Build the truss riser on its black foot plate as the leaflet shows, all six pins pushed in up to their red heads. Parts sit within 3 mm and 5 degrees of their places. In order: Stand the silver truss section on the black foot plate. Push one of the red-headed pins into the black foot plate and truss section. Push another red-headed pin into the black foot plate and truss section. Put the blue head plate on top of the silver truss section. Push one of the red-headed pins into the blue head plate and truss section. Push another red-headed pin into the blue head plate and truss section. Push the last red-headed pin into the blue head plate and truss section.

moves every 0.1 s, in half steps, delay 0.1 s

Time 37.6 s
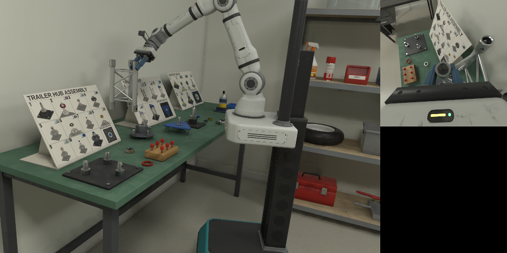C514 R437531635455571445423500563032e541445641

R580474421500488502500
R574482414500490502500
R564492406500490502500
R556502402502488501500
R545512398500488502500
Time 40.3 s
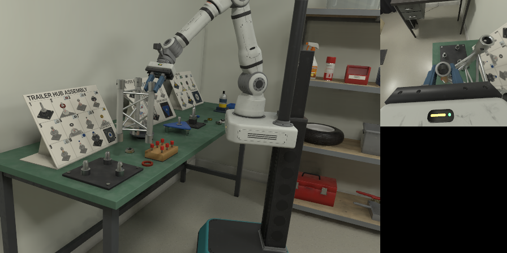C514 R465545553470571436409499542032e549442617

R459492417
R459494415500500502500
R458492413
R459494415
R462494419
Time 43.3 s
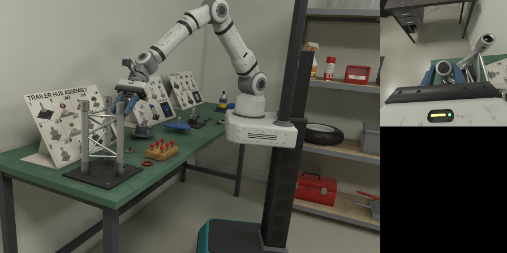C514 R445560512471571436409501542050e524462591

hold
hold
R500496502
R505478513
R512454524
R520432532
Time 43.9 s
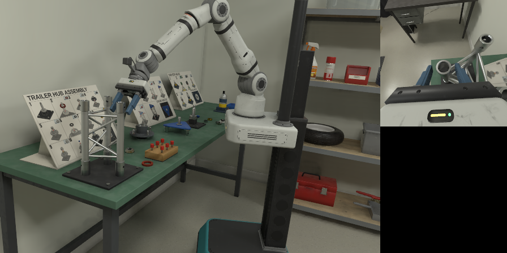C514 R446556514471571436409501542056e526459593

R525422533
R528428530
R528440524
R517464512502500500500
R507486502
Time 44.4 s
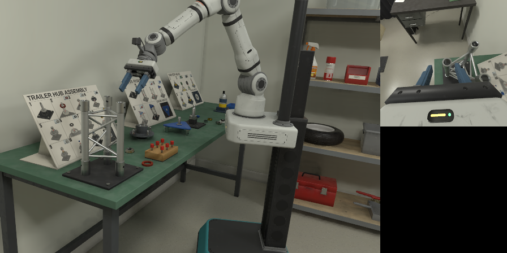C514 R452540521471571436409501542056e537450601

hold
hold
hold
hold
hold
hold
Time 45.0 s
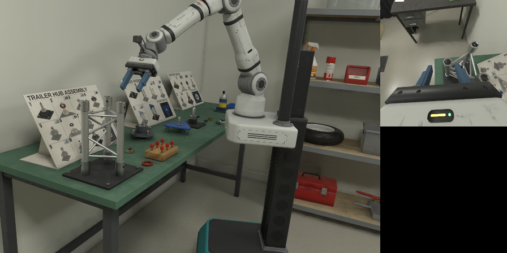C514 R452540521471571436409501542056e537450601

hold
R499500504500502500500
R488498519498510499500
R470494546495524495500
R449490585489544490500
R431488622487562487500
R422488663482580484500
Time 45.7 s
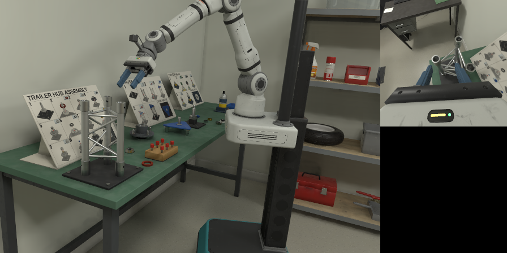C514 R443538536458569442425509566056e538448607

R423486698477594483500
R433488732471606482500
R452488761466616486500
R480492781465622490500
R512494787464624494500
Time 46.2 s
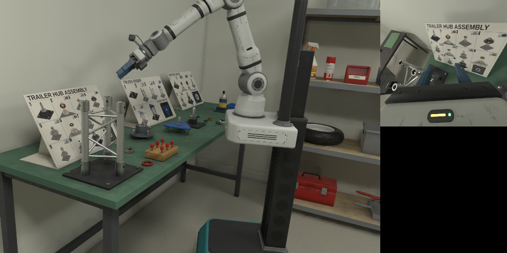C514 R428535595428567479508538592056e545443622

R544498782463624499500
R573502766466620504500
R595504740469612510500
R607504704474602511500
R607504668480588511500
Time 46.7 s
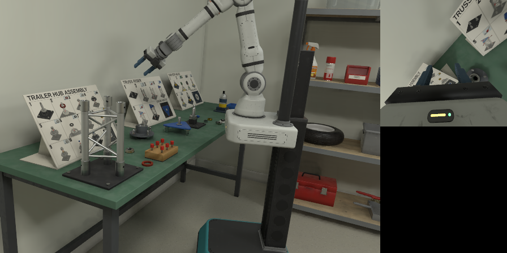C514 R446535659432566532573561531056e559439631

R597504629486572510500
R576504591492552508500
R548502552495532505500
R522500521498516500500
R506500507
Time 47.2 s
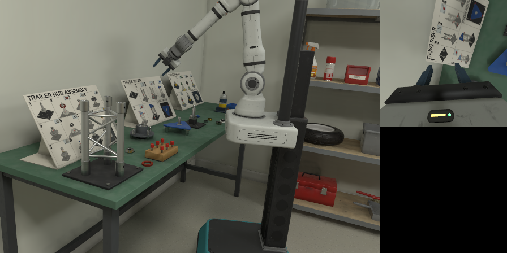C514 R463536679445565552575566495056e564437632

hold
R500500500
hold
B497500504
B491500511
B483500523
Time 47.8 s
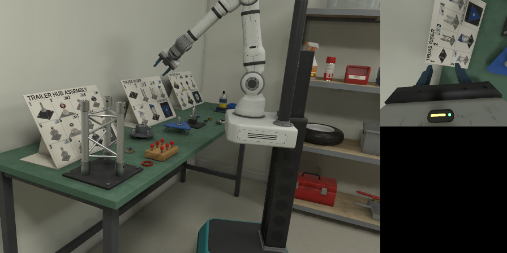C514 R463536679446566553575566495056e566437632

R504498499 B475499537
R503498497 B468499550
B461499562
R501500498 B454498574
B450498584
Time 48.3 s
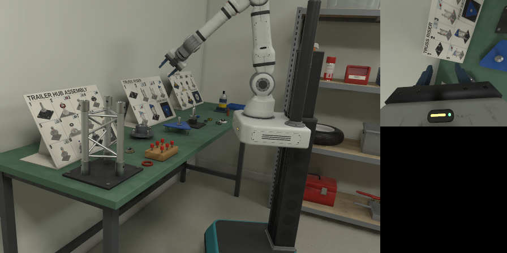C514 R472536668442566548575566501056e578437630

B446497595
R497500497 B444496604
B441495608
B442496609
R499500496500498500500 B442494614
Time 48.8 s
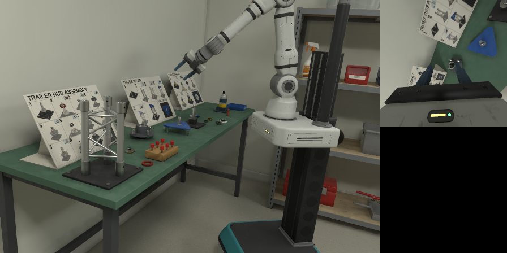C514 R497535641432565533573566518056e611438627

R499500496 B442491614
B447494606
B452495599
B454490586
R501498512 B460490571
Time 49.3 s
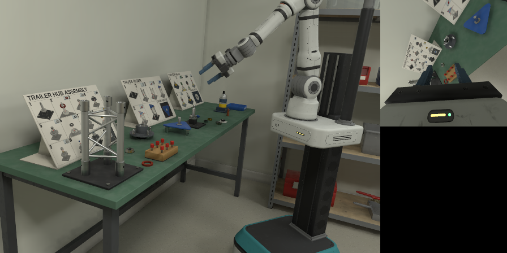C514 R526536608425565512564566539056e638438630

B468494554
R497504488 B474492539
R496502501500502500500 B481490518
B491492504
B499492501
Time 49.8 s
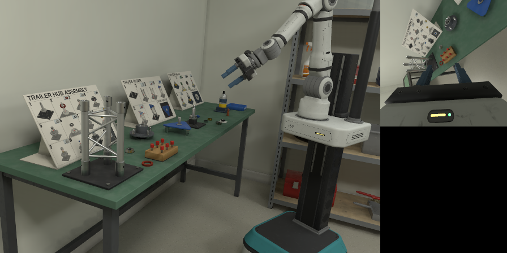C514 R545535598424565501558567547056e651437633

R496504493 B507492506
B514492515
B521492529
R499502494 B527493545
B533494563
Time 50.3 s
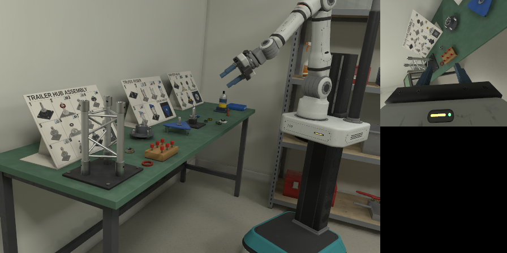C514 R540535594424565501558566548056e646437628

R501500498 B539496580
B545498594
R501502494 B549500604
B552502611
R500500500500498500500 B555504615
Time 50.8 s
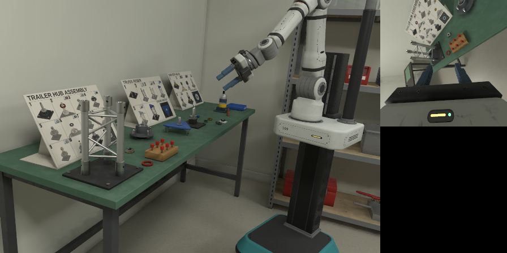C514 R535536561425565490550566556056e634438610

B558507616
B558507616
R500500502 B558509615
B558513608
B556514598
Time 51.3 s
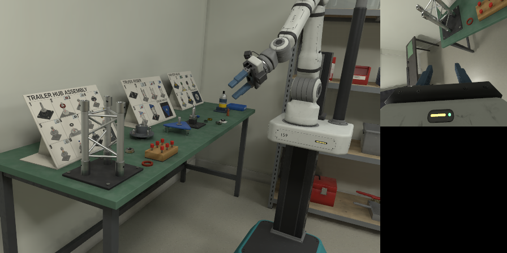C514 R544535507431565468532566568056e625437580

B551512589
B550516576
B549520555
R505504488 B542517549
R492496510 B538517544
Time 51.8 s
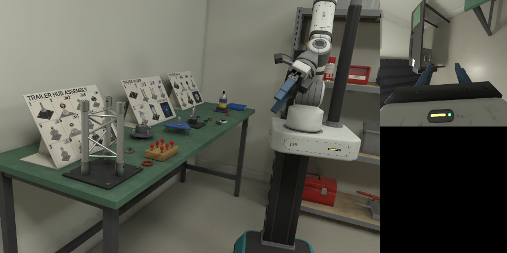C514 R566536461442565452513566574056e623437558

B534521531
B528521528
R499500502500502500500 B522521523
B518522511
B513523501
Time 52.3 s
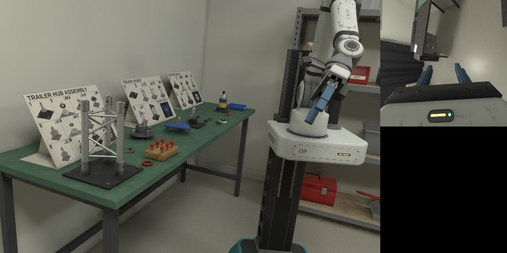C514 R581535438450565443502566575056e624437541

B509523493
B509523486
B513523478
R499500496 B519523468
B525522454
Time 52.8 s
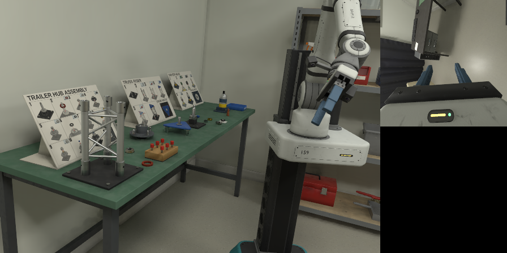C514 R583535434450565443501566575056e624437538

R496500501 B531521438
B535519424
B540518412
R498500499 B545515401
B549513392
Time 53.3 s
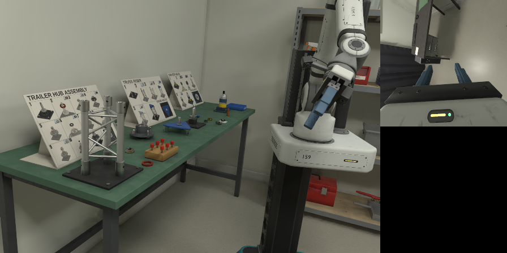C514 R569535423445565448508566574056e619437520

R496502499 B552512386
B555509379
B559505374
R495504495500502500500 B560503371
B559503370
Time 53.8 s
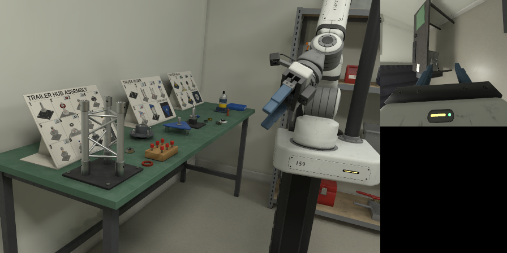C514 R536536414435566461524566571056e607437498

B560498371
B561494376
B556496382
B554494387
B554488407
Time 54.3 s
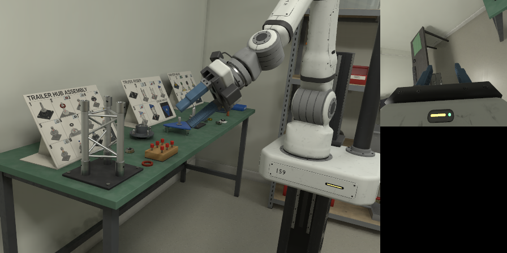C514 R494535420426565484545566559056e586437477

B551489421
B545491428
B543487445
R494502499 B538484460
R492506500500498498500 B530487464
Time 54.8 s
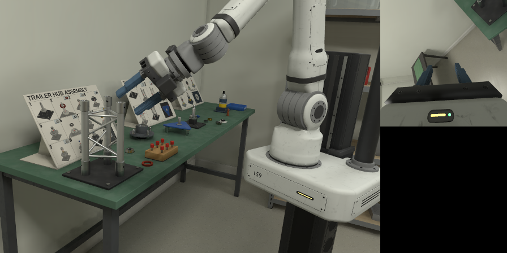C514 R463535432424565501558567547056e569437467

B526485474
B523482488
R494504499 B518482492
R501500498 B512483498
hold
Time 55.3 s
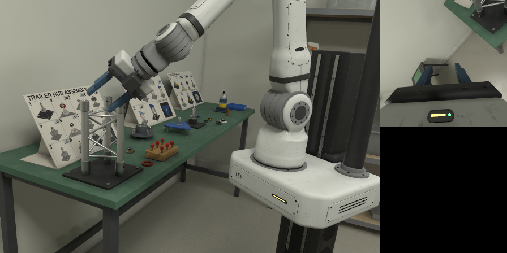C514 R447536440425566510563566540056e558437462

R501498504
hold
hold
hold
hold
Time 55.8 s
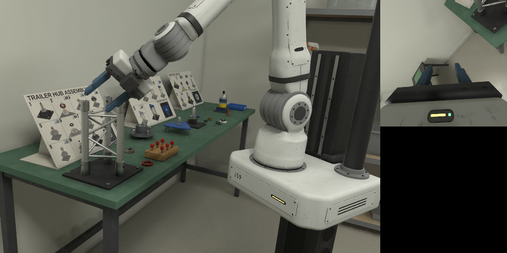C514 R447536439425565510563566540056e557437462

hold
hold
hold
B500500500
R500504500
